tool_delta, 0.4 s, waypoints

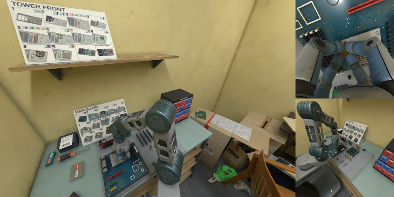R -162 655 395, 0 100 0, -82 0 58, 9, tips 0 -14 157, 15 0 157, 0 14 157, -14 0 157. Base. Camera 738, 0 48 88, 100 0 0

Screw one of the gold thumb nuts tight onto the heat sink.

R500500499500500610491t500527482i462500470m500462469r539500469 B500500500
